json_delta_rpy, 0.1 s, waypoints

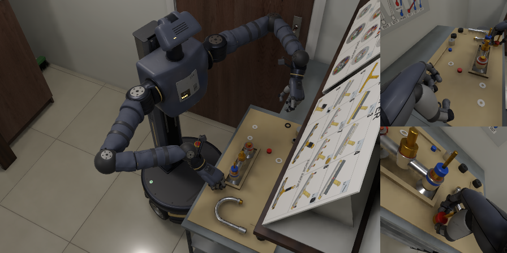R 474 -196 31, 0 1 -100, 94 34 0, 22, tips 15 28 124, 24 64 125, 6 65 125, -9 40 60, -21 40 55. L 457 252 140, -23 -44 -87, -88 47 0, 25, tips 16 -19 106, 16 -75 108, 6 -43 74, -10 -40 66, -21 -39 59. Base. Camera 1143 -833 1556, -49 40 -77, 69 73 -7

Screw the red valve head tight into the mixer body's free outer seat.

{"right": {"position": {"x": 0.1, "y": 0.0, "z": 2.9}, "rotation": {"roll": -0.5, "pitch": -0.4, "yaw": -0.1}, "grip": 0.07, "thumb": {"thumb_x": 0.9, "thumb_y": 12.1, "thumb_z": -3.3}, "index": {"index_x": -1.1, "index_y": -6.3, "index_z": -1.9}, "middle": {"middle_x": -0.3, "middle_y": -6.2, "middle_z": -2.2}, "ring": {"ring_x": -1.0, "ring_y": 0.0, "ring_z": -3.0}, "little": {"little_x": 0.0, "little_y": 1.0, "little_z": -2.0}}, "left": {"position": {"x": -0.1, "y": -0.5, "z": 0.3}, "thumb": {"thumb_x": 0.2, "thumb_y": 0.2, "thumb_z": -0.1}, "index": {"index_x": -0.2, "index_y": -0.2, "index_z": -0.1}, "middle": {"middle_x": 0.0, "middle_y": -0.2, "middle_z": -1.5}, "ring": {"ring_x": -0.1, "ring_y": -0.1, "ring_z": -0.5}, "little": {"little_x": 0.3, "little_y": 0.0, "little_z": 0.0}}, "base": {"forward": 0.8, "left": 0.0, "turn_left": -0.1}}
